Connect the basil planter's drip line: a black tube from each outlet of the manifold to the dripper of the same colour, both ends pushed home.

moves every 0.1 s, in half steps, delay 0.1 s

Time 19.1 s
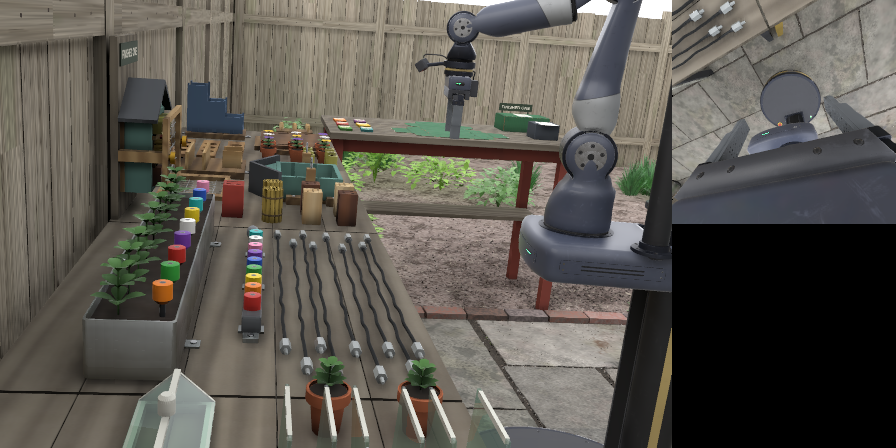C515 R570556669500600501505499600110e648466652

hold
B501503501
B504510503
B509521506
B513531509
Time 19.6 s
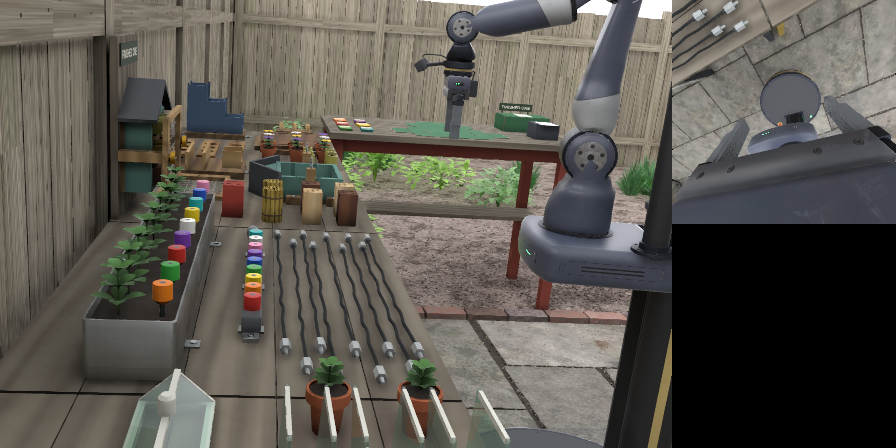C515 R568556664500600501504499600110e646466648

B516540511
B519547513
B522553515
B524558516
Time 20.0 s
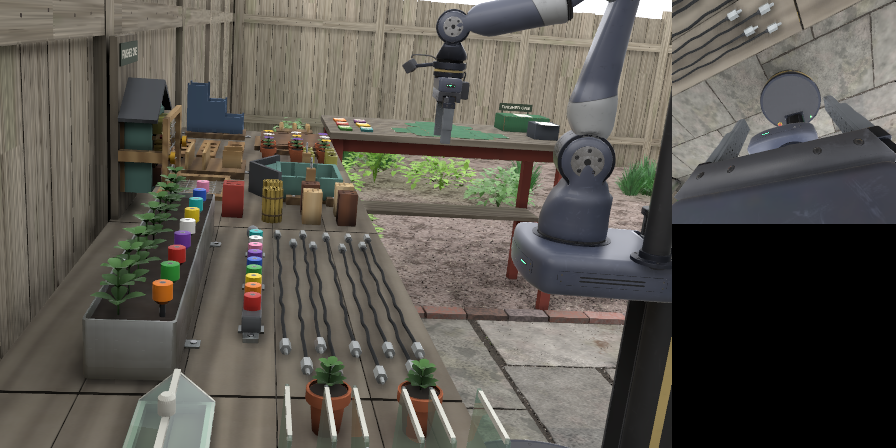C515 R560556644500600501501499600110e639466634

B524560517
B524561517
B524559517
B523556516
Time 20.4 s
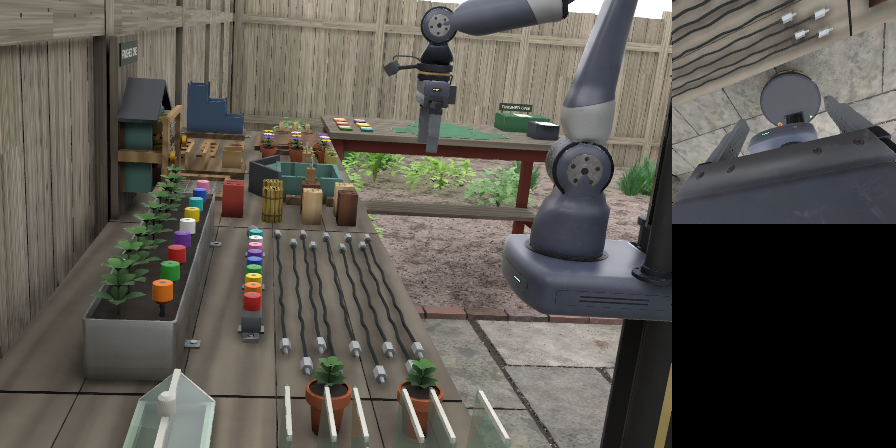C515 R548556613500600501496499600110e628466607

B521552515
B518545513
B515537511
B512528508
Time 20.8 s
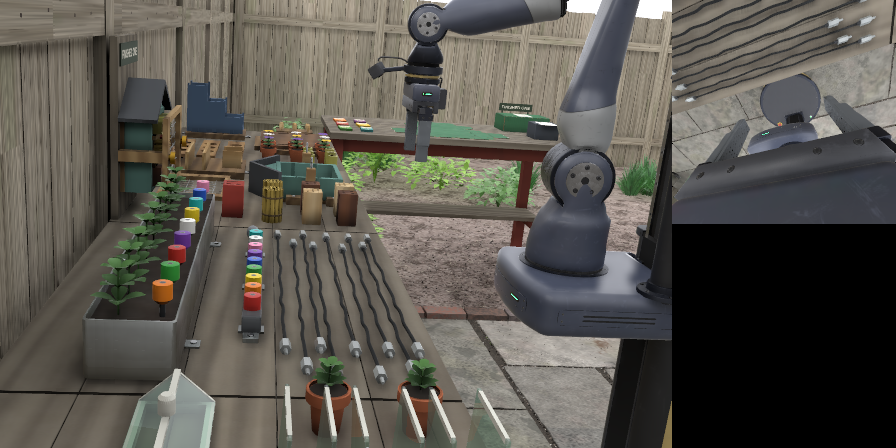C515 R539556584500600501491499600110e619466579

B508519505
B504509502
hold
hold
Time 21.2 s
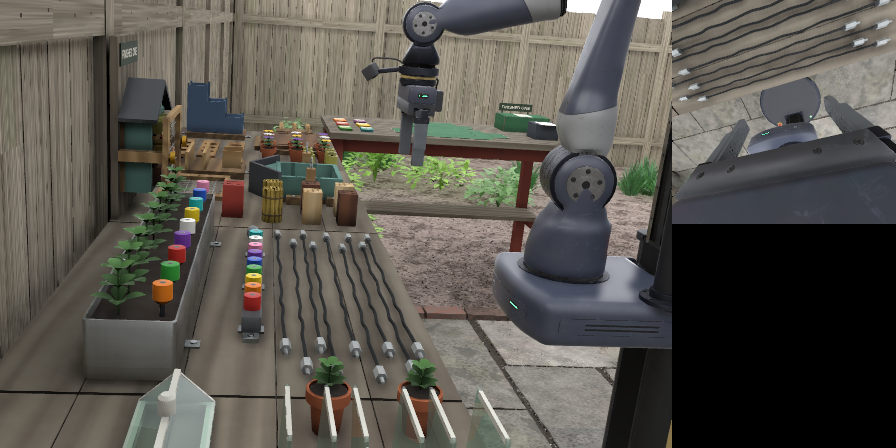C515 R538556579500600501490499600110e617466574

hold
hold
R500502500
R500510502e500510500
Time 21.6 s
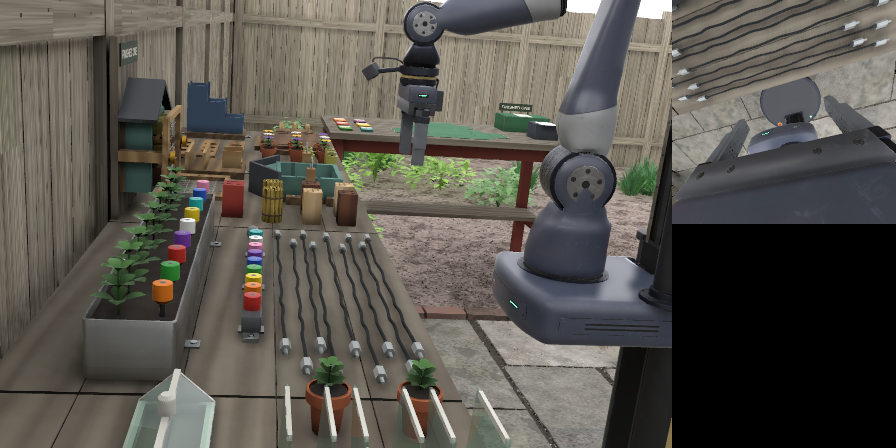C515 R538556579500600501490499600110e617466574

R500522502e500524500
R500534500e500536500
R500544500e498540500
R502552502e496542499
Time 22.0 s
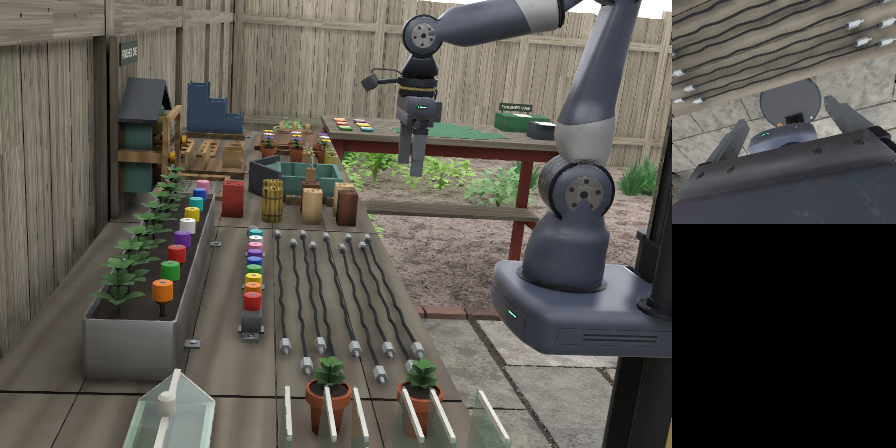C515 R538562579500600501490499600110e617471574

R502546502e498542500
R500542500e500542500
R500542500e500542500
R500540500e500540500
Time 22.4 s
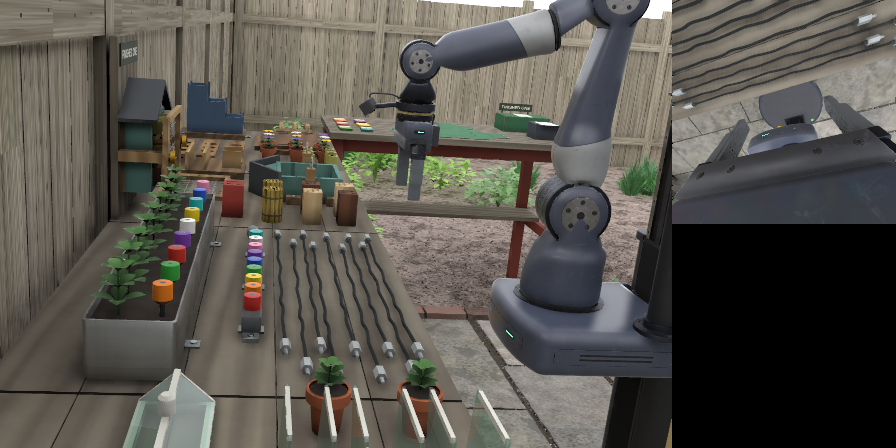C515 R538573579500600501490499600110e616480574

R500538500e500540500
R500538500e500542500
R502540502e502542500
R502542502e500542500
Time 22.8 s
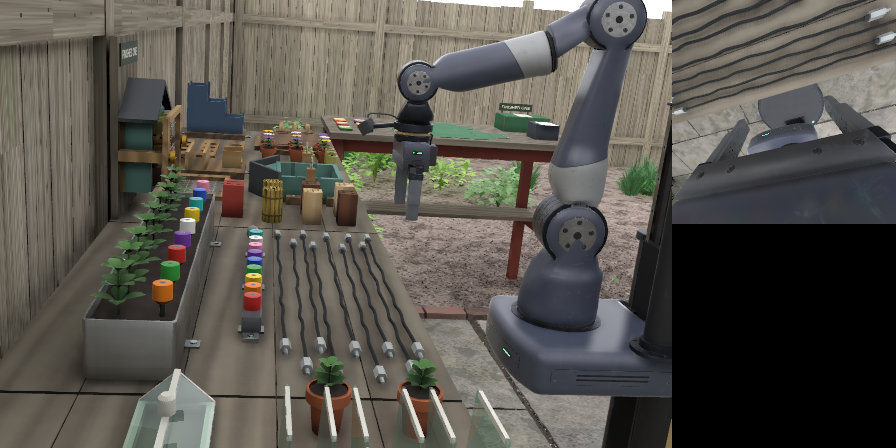C515 R538581579500600501490499600110e616489574

R500540500e500540500
R500538500e500540500
R500530500e504540499
R500516502e504530499
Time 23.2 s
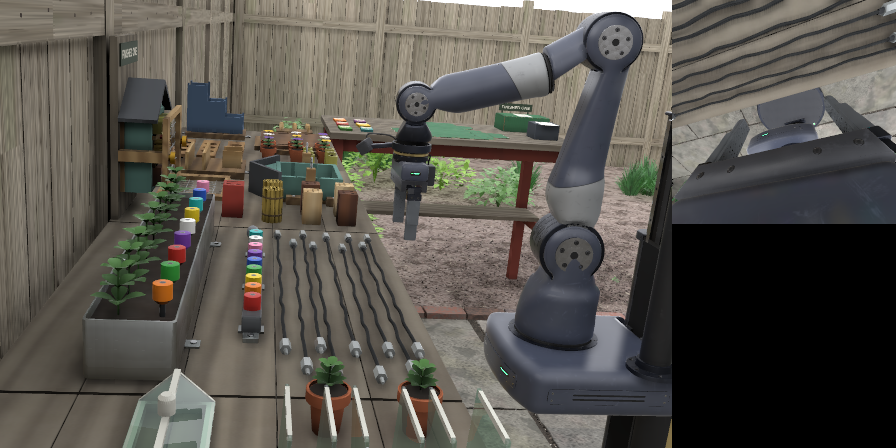C515 R538590579500600501490499600110e617498574

hold
hold
R500502500
hold
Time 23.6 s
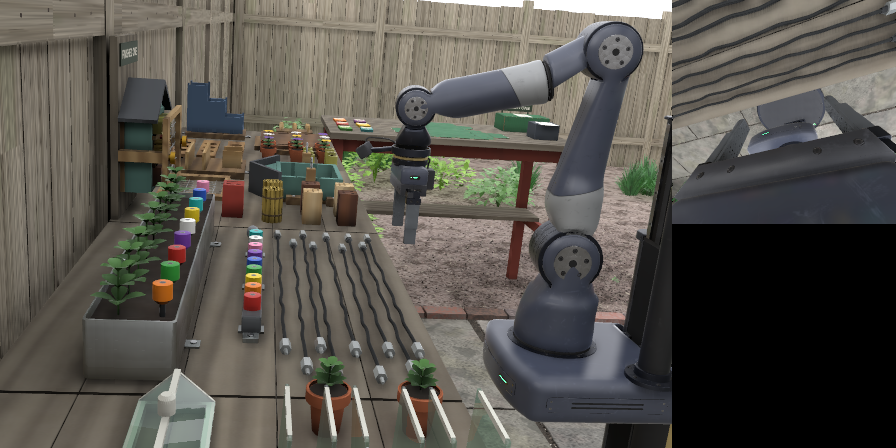C515 R538591579500600501490499600110e617502574

hold
E495501
E482504
E470507
E470507
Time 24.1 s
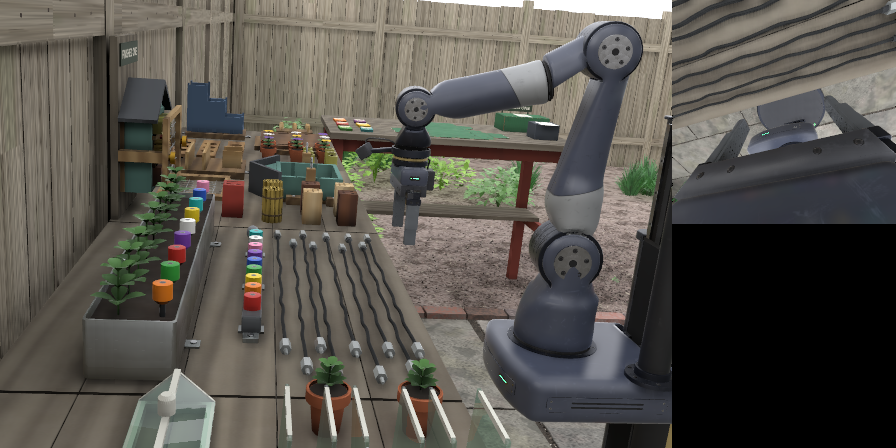C515 R538591579500600501490499600110e617502574

hold
hold
hold
hold
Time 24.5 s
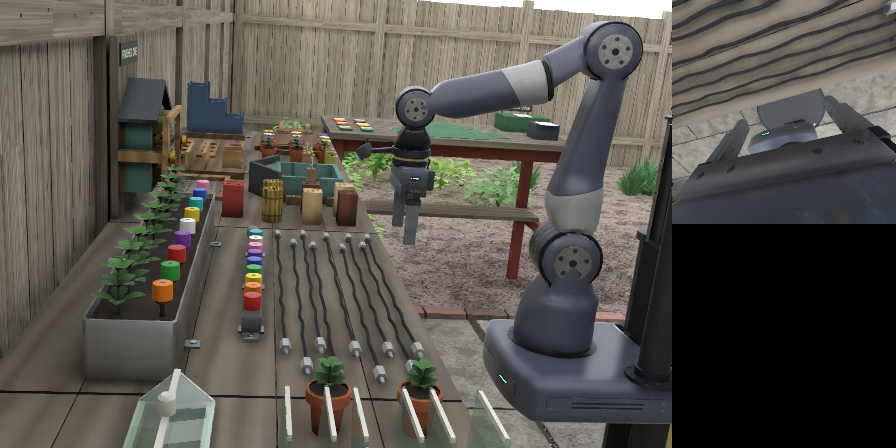C515 R538591579500600501490499600110e617502574

hold
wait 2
R483496486498510496460
R465492468495520493460
R443490450491530489460
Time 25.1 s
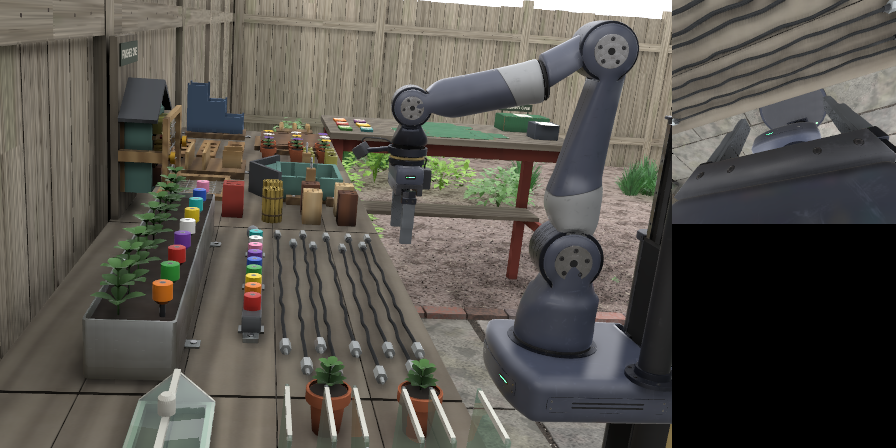C515 R535591576501600500496500600103e615502574

R426484436487538485460
R413482423486544483460
R408482417486548483460
R408482417486550483460
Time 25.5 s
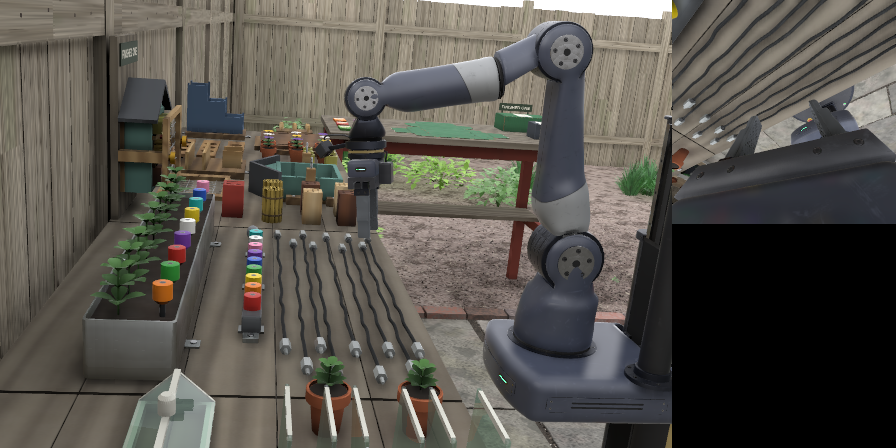C515 R518588562511599489526508596067e596503573

R412486417484550482467
R425494420483552484500
R441504424483552484500
R457512427484550482500
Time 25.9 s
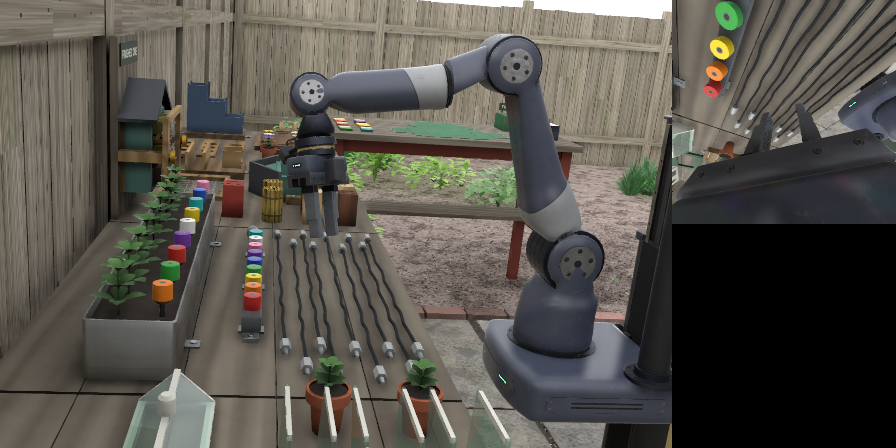C515 R499586542516594470566512574029e572512569

R465520428484550482500
R473528431484550482500
R481532432484550482500
R485534432486552483500
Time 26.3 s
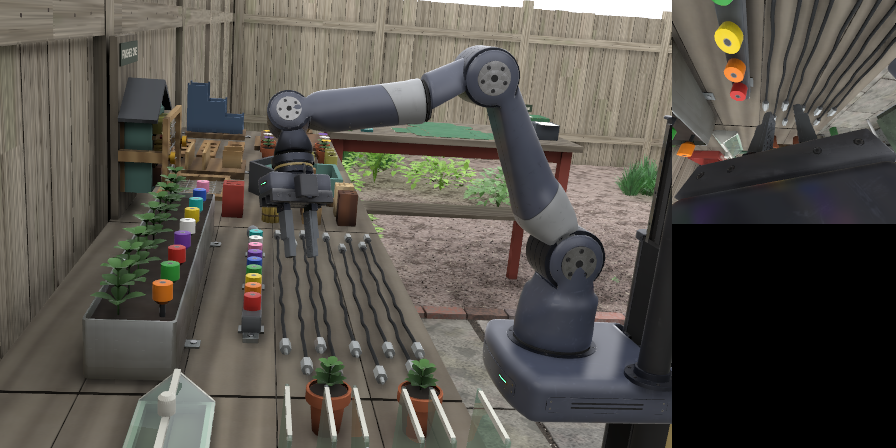C515 R492591528516588455587509548029e565516567

R484536434485550485500
R488544441487540487500
R493550449491530491500
R498542464494518495500
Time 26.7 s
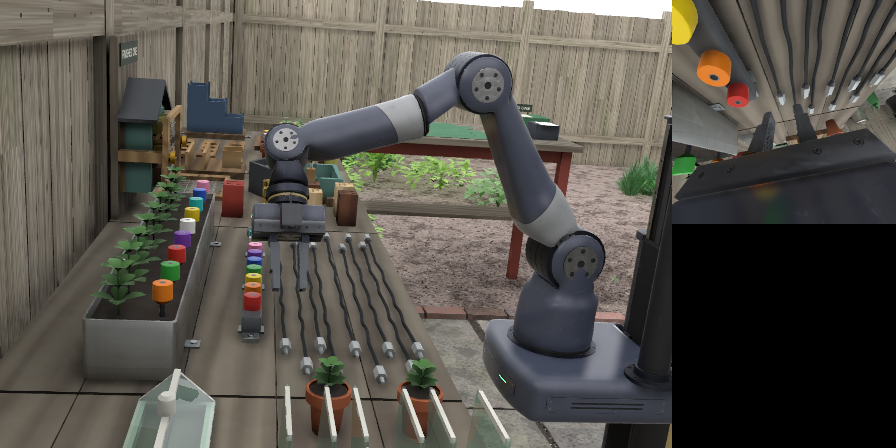C515 R489602512507582443599500513029e561519563

R502528480
R501514494
hold
R502498502
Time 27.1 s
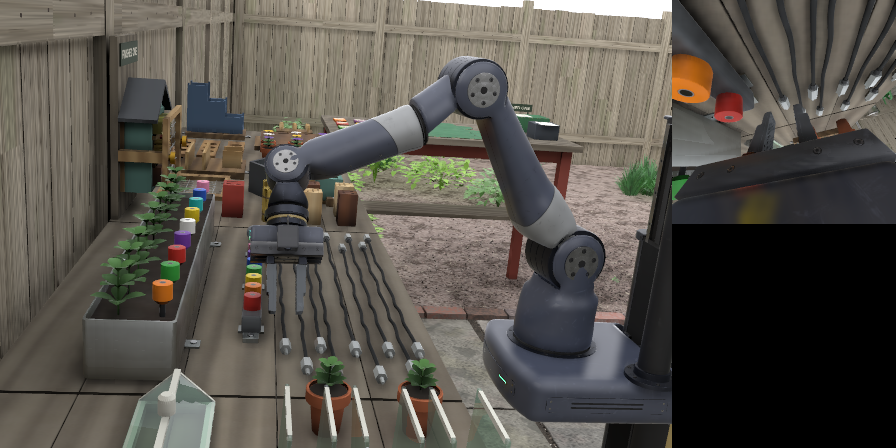C515 R489606509506581442599500510029e559520561

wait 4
R502496502
hold
hold
hold
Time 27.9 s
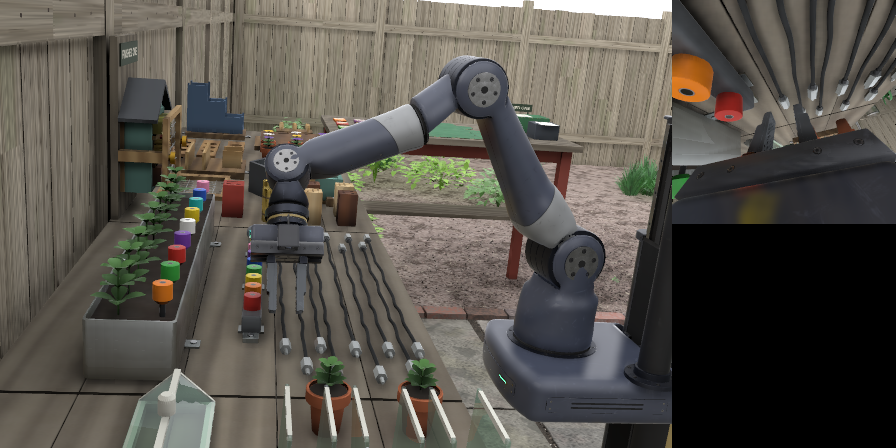C515 R489606510506581442599500511029e560520561

R502500500
R502504496
R503506494
R503506494
R505508494500502500500
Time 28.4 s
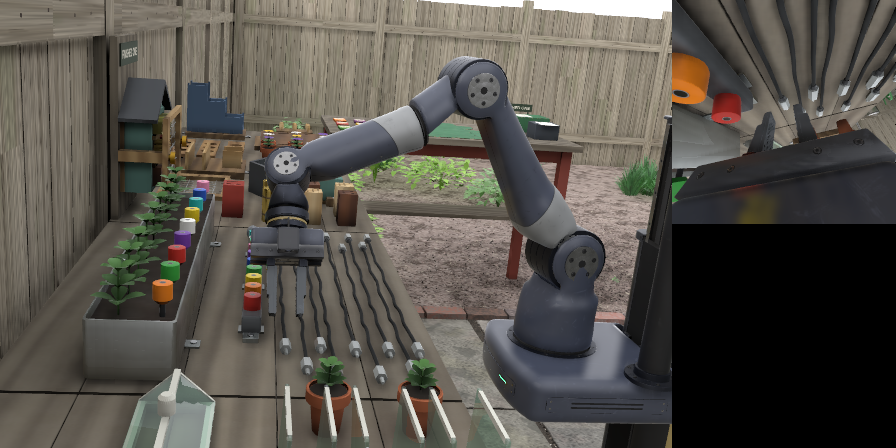C515 R489607509506581442599500511029e559520561

R505508492
R503506492
R503506494
R503506494
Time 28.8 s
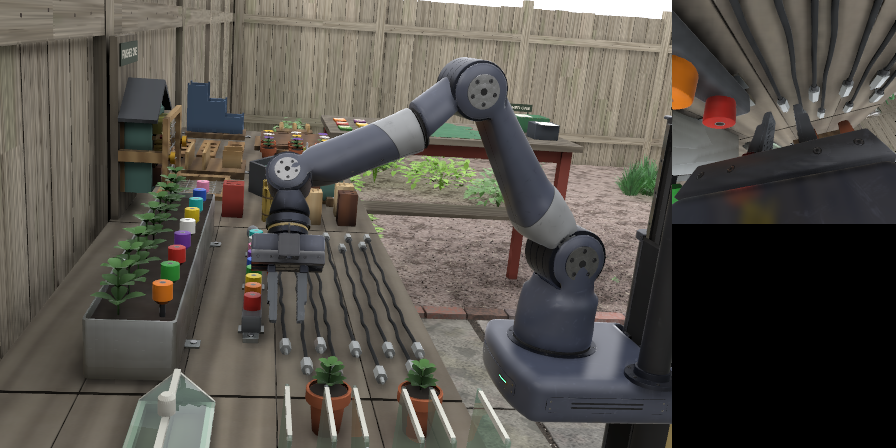C515 R490609507506581442600500510029e559521560

R503506494
R503508494
R503508494
R503506494500502500500
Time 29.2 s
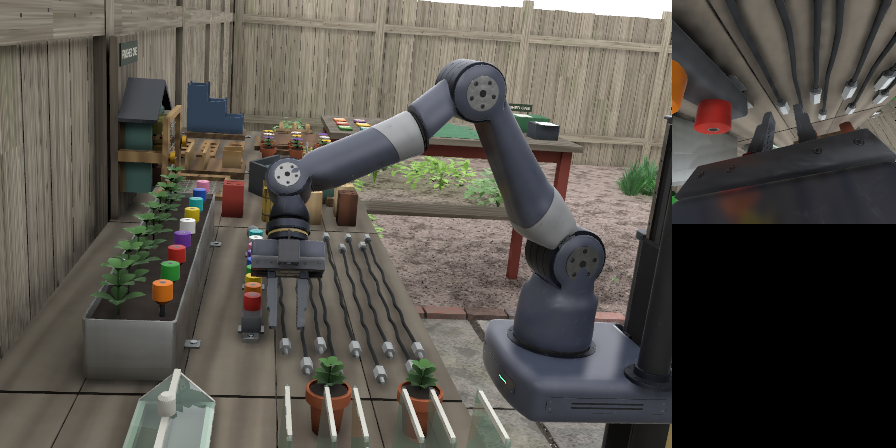C515 R490611505506581442600500510029e558522559

R503506494
R503506492
R503506492
R503506494
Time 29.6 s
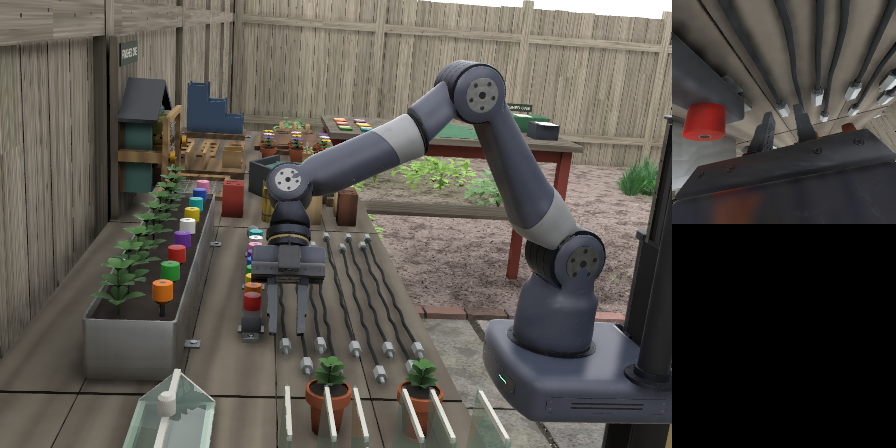C515 R490613503505581442600500509029e558522558

R503506494
R503508494
R500508496
R500506500
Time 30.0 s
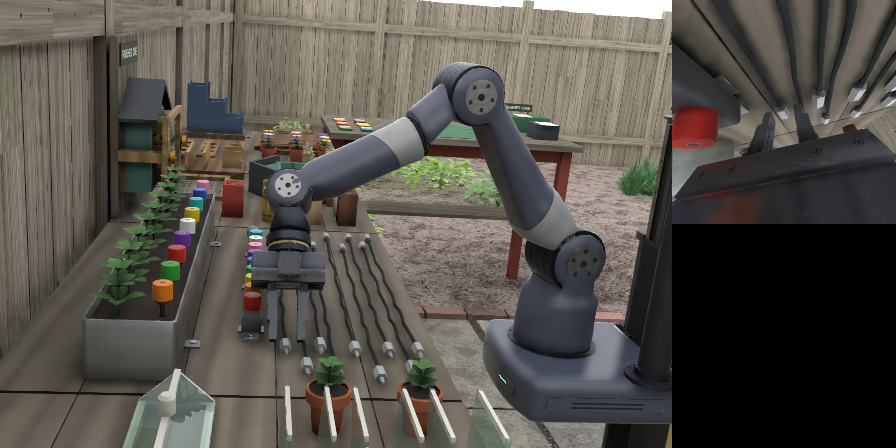C515 R490615502505581442600500509029e557523557

R502504500
R502506500
R502506498
R502506498
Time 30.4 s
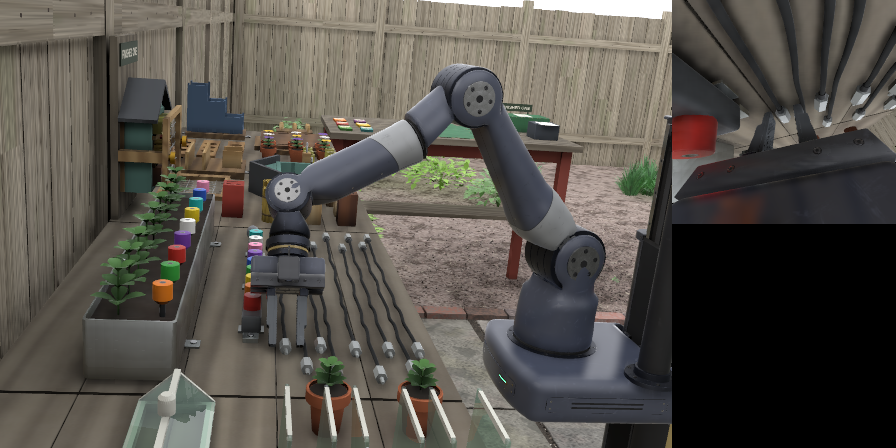C515 R490616501505581442600500509029e556524557

R502498502
hold
hold
hold
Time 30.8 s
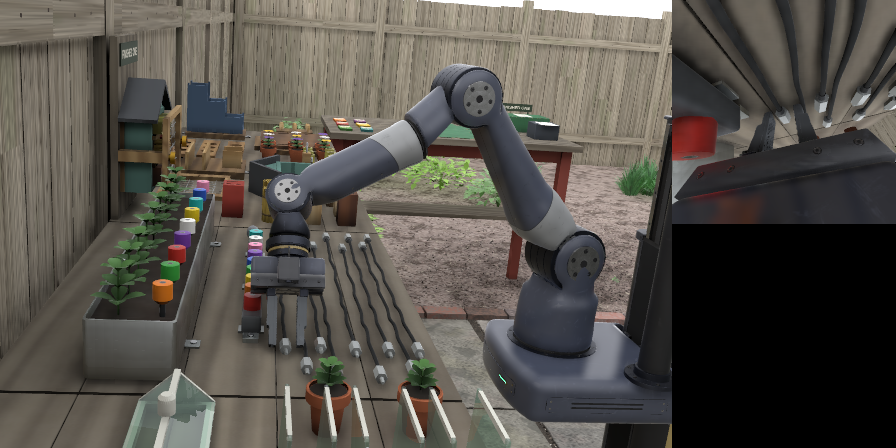C515 R490616502505581442600500509029e556524557

hold
hold
R502498500500500500471
hold
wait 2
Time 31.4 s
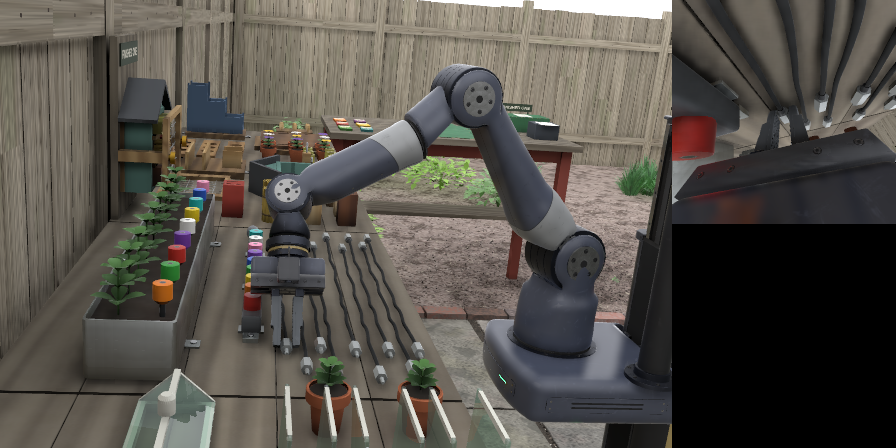C515 R490616501505581442600500509016e556524557

hold
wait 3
R501476508
R500452516500500502500
R500434524507494509500
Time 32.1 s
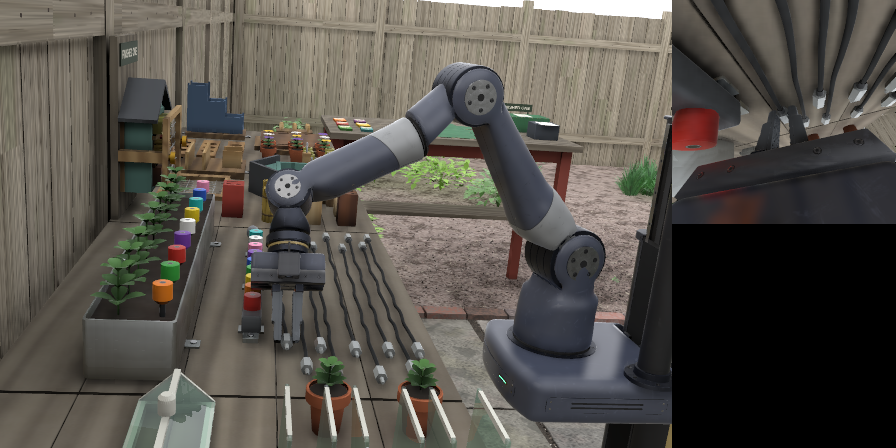C515 R490613502505581442600500509015e557523557

R499432528515486515500
R497442528520478524500
R498460524523474528500
R498472522525472531500
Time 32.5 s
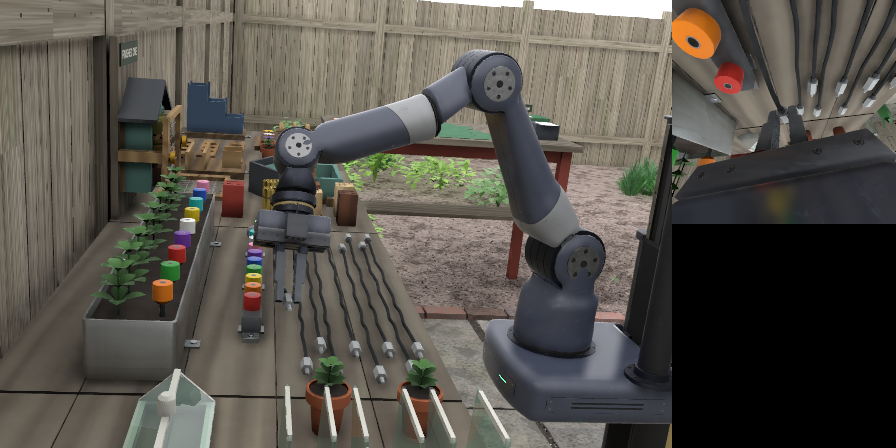C515 R489599508499589454596514525015e566516559

R496478520527472533500
R494484518527470533500
R494486518529470535500
R494488518529470535500
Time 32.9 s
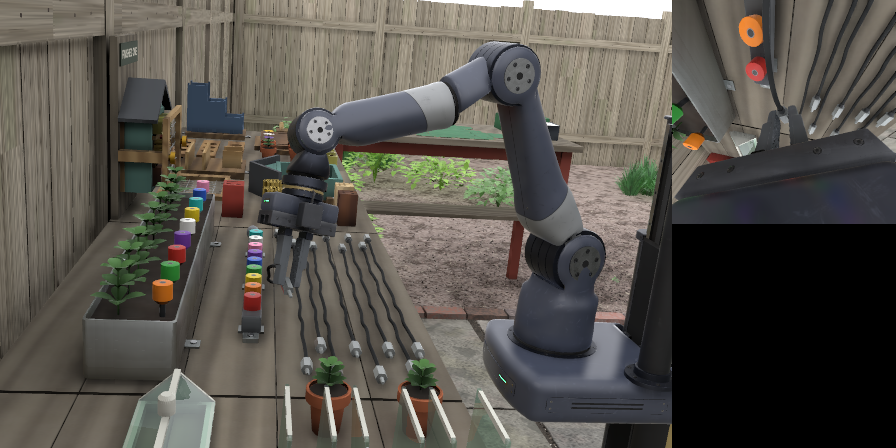C515 R488595512484595472582529550015e573513558

R494486518529468535500
R492486517527470535500
R492484517527470535500
R492484517529470535500
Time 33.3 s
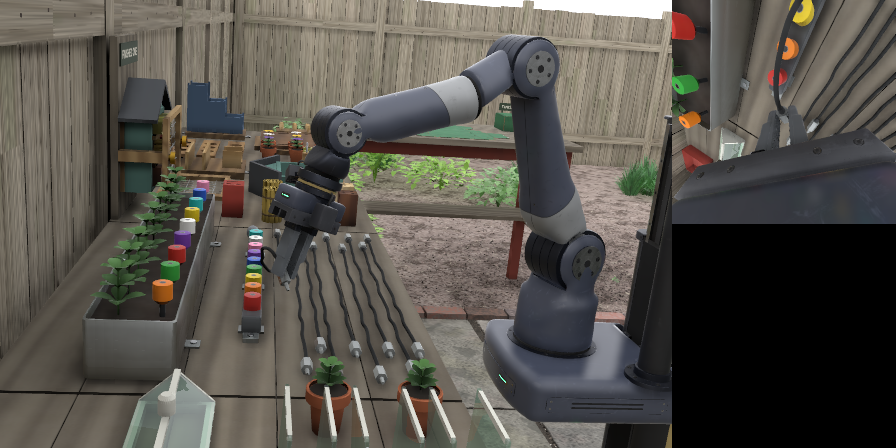C515 R486592516464592486558534574015e580510558

R492484515529470535500
R492482515529468535500
R492482515529470535500
R490482515529470535500
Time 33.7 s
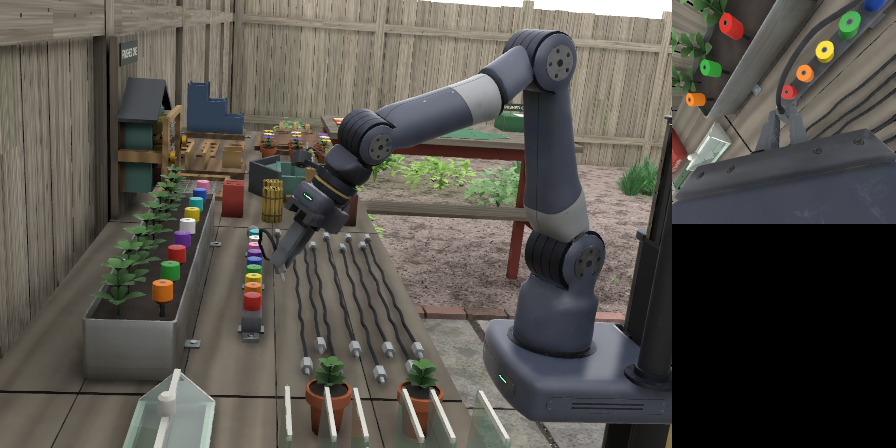C515 R484589518446584493533529590015e585508559

R491484513527472533500
R491488509522478526500
R493494507516482520500
R493496505514486517500
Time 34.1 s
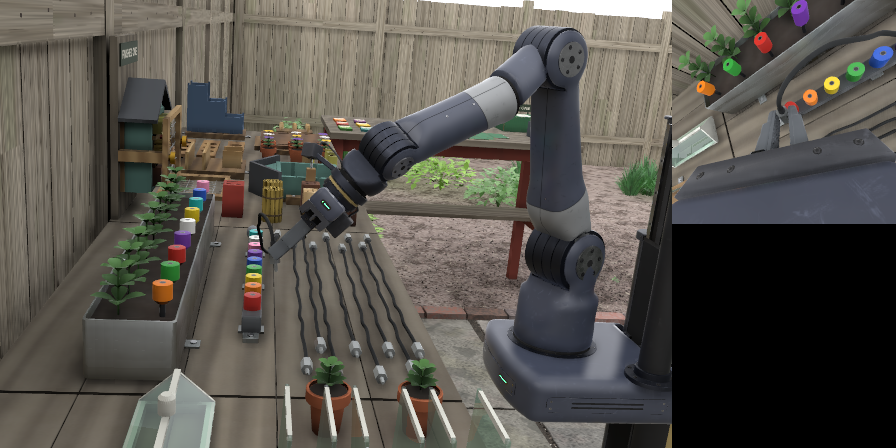C515 R483587520430571495509516598015e589506561

R491498507513488515500
R487504505511488513500
R483510506511490513500
R482510504511490513500
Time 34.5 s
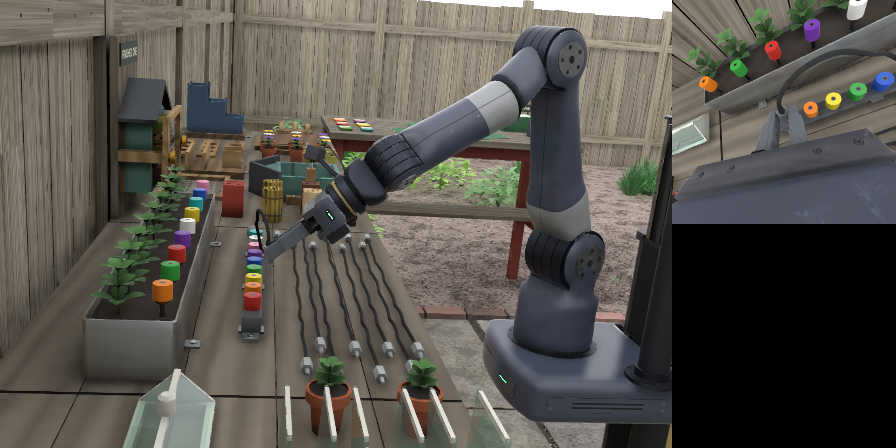C515 R480587521423564494498507600015e589506561

R482512502509490511500
R480520502505494509500
R480524502
R486518501
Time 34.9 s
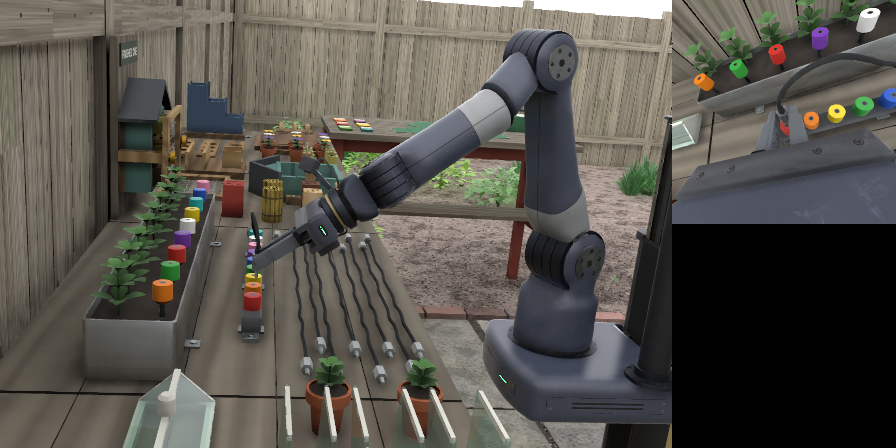C515 R475592521419558493492501600015e584508558

hold
R500500502
hold
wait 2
R505502494500498500500
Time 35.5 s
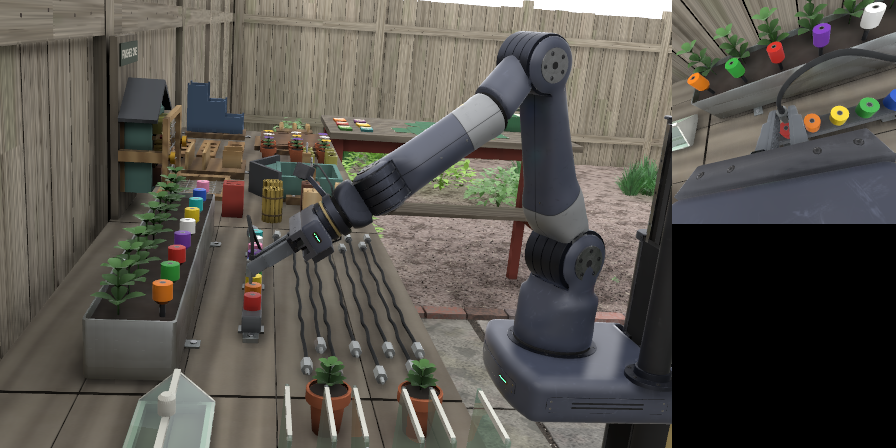C515 R474593521419558493492501600015e583509558

R507506489
R505510492
R502512498
R502512502
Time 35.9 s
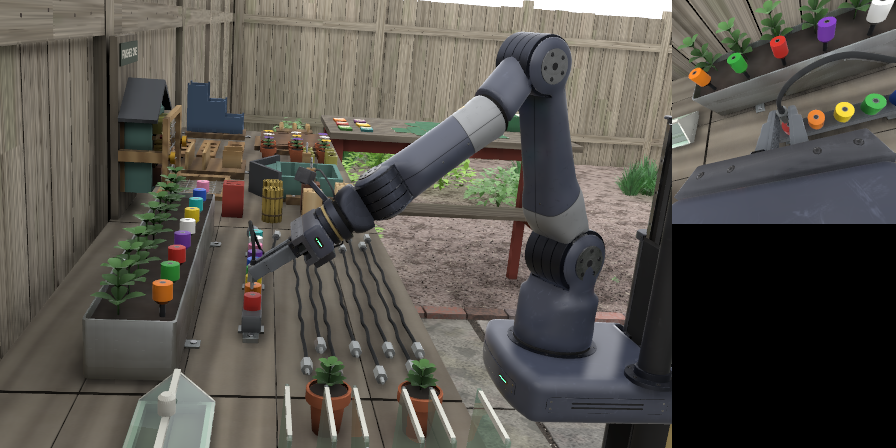C515 R475595519419559492491501600015e582509557

R500512502
R500510502
R500510502
R500512502
